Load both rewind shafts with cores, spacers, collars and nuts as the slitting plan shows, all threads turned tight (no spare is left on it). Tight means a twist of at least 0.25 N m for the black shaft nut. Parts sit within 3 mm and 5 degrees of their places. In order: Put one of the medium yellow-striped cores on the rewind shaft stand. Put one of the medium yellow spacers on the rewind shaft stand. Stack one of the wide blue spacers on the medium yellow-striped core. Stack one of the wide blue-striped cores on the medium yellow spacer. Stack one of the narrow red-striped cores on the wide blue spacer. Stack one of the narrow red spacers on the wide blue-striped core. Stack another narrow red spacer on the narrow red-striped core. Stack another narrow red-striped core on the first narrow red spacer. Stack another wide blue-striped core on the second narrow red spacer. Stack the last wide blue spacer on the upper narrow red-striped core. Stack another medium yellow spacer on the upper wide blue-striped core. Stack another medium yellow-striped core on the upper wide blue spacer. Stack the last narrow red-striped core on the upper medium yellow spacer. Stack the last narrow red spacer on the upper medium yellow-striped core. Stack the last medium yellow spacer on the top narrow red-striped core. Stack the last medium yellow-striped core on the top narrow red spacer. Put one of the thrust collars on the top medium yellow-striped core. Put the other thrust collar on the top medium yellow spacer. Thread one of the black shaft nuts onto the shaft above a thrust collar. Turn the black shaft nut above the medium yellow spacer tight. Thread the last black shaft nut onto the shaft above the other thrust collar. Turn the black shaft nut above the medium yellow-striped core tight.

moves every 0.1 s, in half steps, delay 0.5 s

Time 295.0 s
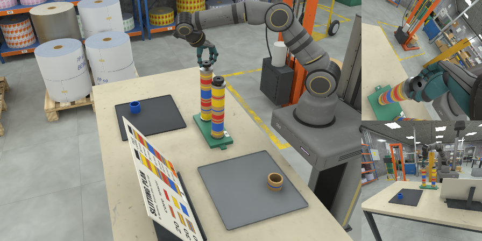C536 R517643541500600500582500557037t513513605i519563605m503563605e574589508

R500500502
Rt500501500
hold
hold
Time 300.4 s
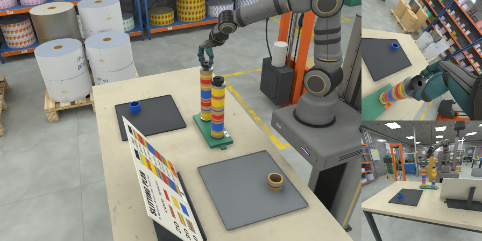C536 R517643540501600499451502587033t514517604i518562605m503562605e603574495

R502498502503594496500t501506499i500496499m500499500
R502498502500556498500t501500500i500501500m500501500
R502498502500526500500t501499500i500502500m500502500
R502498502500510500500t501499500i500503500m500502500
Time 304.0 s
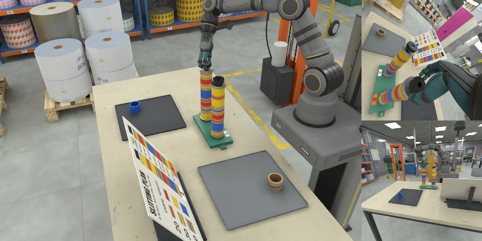C536 R517643540499600501468501405048t513509605i518570605m503569605e588588523

R500500500500566498500t500508499i500495499m501498499
R500500500500602500500t502518496i499490498m501495498
R498500500500630500500t503524494i499486497m501491497
R498498498500642500500m500491497
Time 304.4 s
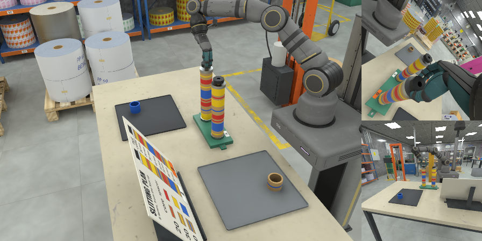C536 R517643540499600500522500402037t513514605i518564605m503563606e577598527

R498498498500648500500t504523494i499485497m500489497
R498498498500650500500
R498500500500650500500
R500500500500644502500t504524493
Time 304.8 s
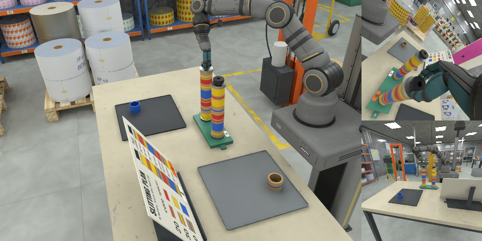C536 R517643540500600500492500400034t512515604i518562605m504563606e583593526

R500500500500628502500
R500500500500614502500
R500500500500606500500
R500500500500600500500
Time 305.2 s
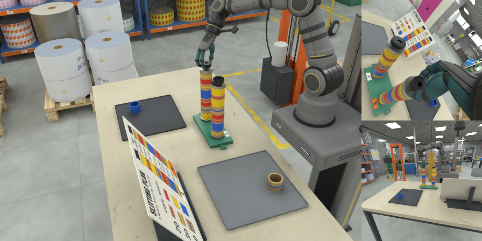C536 R517643540501600501420501440033t512516604i518561605m503561605e597579512

R498500500500598500500
R498500500502600500500
R498500500502608500500
R498500502504614501500
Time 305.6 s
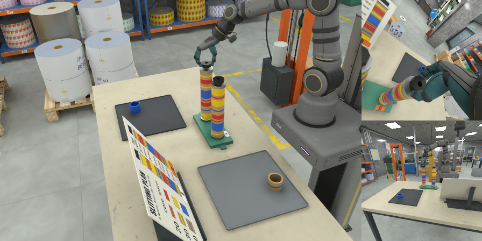C536 R517643541501600500401501514032t512516604i518562606m503562606e605574497

R498498502502626500500
R498498502502638500500e414528557
R498498502502646498500
R499498504502648498500
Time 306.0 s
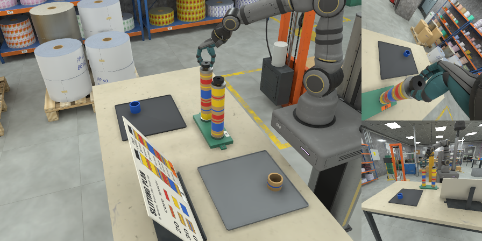C536 R517643541501600499425501567032t513517604i518562606m503562606e606573493

R500498502502644498500
R500500502502632498500t503519496i500488497m500493498
R500498500502598498500t501508499i500496499m500497499
R500498500500560498500t501500500i500501500m500501500
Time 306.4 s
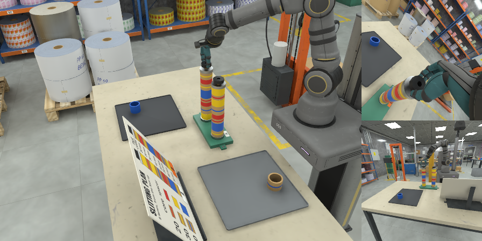C536 R517643541500600499488501599032t513516604i518562606m503561606e597575499

R500498500500528498500t501499500i500502500m500502500
Rt502499500i500502500m500502500
R500500500500504500500t501498500i500503500m500502500
Rt501496500i500505500m500505500
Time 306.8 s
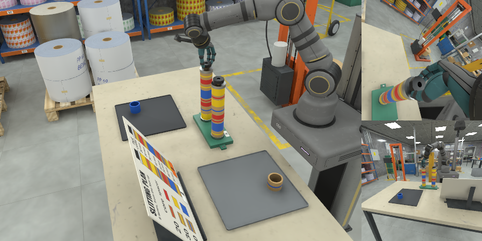C536 R517643541499600499566501575033t512515604i518561606m503561606e579585507

Rt501493500i500507500m501507500
Rt501496500
hold
R500500500500496500500
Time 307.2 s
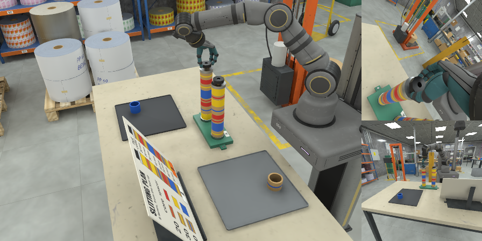C536 R517643541500600500584500555037t511513604i518563606m503563606e573590509

R500500500500462500500t500501500e527480497
R498498500500420500500
R498498500500382500500
R498498498500362500500
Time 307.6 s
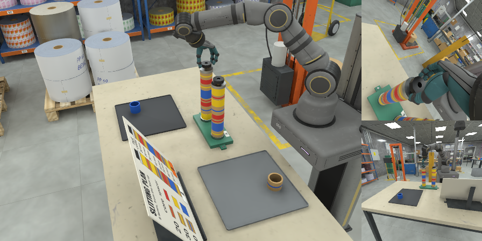C536 R517643541500600500584500554049t512508604i518569606m503569606e573590509

R498498498500354500500
R500498498500354500500
R500498498500360502500
R501500496500368502500
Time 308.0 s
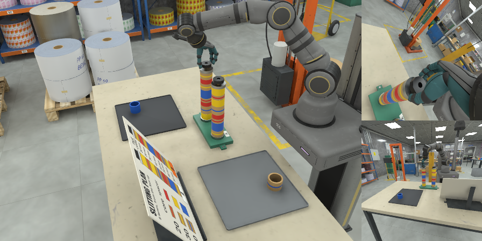C536 R517644541500600500577500564049t513508604i518570606m503570606e577587508

R500500498500378502500
R498498500500392502500
R498496502499402504500
R497496504499406504500
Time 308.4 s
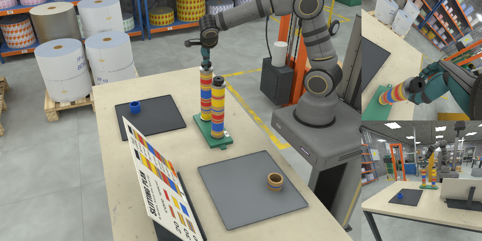C536 R517644541501600499497501600049t513509604i518570606m504570606e595576500

R497496504499404504500
R496496501499400504500
R494496499497390504500
R494496499498374502500e463518582
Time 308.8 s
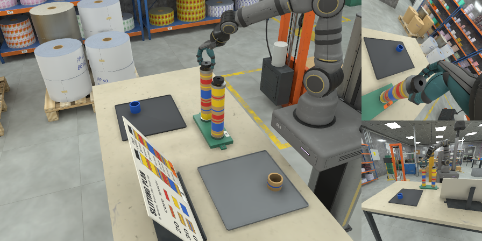C536 R517644540502600499429502571049t513509604i518570606m504570606e605573493

R496496499498362502500
R498496502496354501500
R500498500496350501500
R500500500496350499500
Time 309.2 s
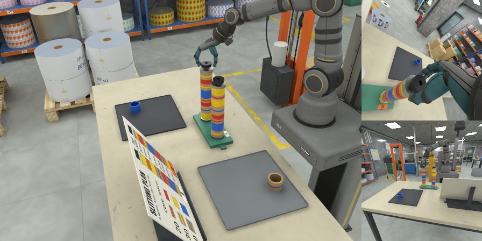C536 R518644540501600501402501522049t513509604i518570606m504570606e605574496

R502500502496354499500t500505500i500495500m500495500
R502500502498360498500
R502500502498384498500t500505500m500494500
R500500500498422498500t500504500i500495500m500494500
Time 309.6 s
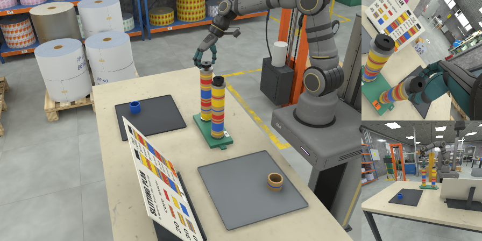C536 R517643540501600502415502447049t513509604i518570606m504570606e598578510

Rt500504500i500494500m500494500
R500500498498492498500t500504500m500494500
R500500498500524498500t500502499i499497499m500498499
R500500500500564500500t500512498i499493498m500496498
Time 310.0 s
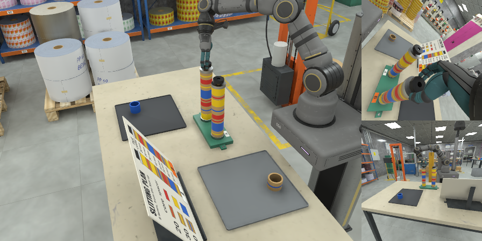C536 R517643540499600501487501401043t513511604i518567606m504567606e584591525

R498500500500602500500t501521495i499488497m500494497
R498500498500630500500t502524495i499486497m500492498
R496498497500642500500t502523494i499485496
R496498497500646500500m500491498
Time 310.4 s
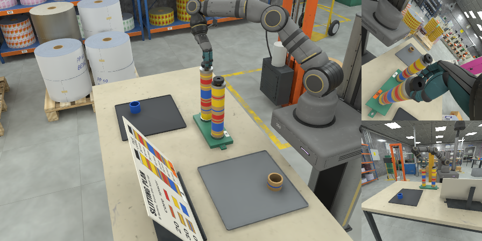C536 R518643540500600500520500402035t513514605i518563606m503562606e577598527

R496500499500648500500t502523494
R498500502500648500500
R498500502500640502500
R499500504500624502500
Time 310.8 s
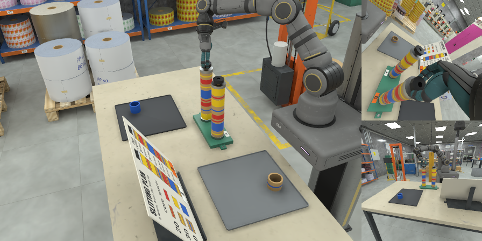C536 R518644540500600500471500404033t513516604i518562605m503561605e587588524

R499500504502610500500
R500500502502600498500
R500500502502596500500
R500500502502592500500
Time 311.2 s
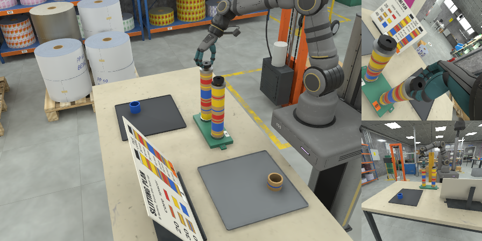C536 R517644540501600500408501462032t513516604i518561605m503561605e600576507

R500502502500594500500
R500500502502602498500
R499500504502612498500
R499500504504624499500
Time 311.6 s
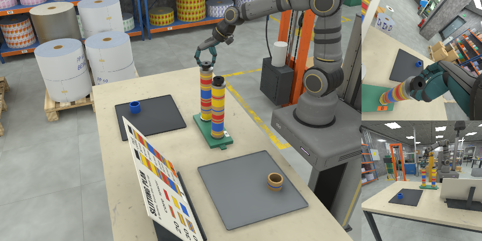C536 R517644540501600499405501531032t513517604i518562605m503561605e606573495

R501500504504636499500e418528558
R501500504502644498500t500521494
R501500504502646498500
R504500503503644496500
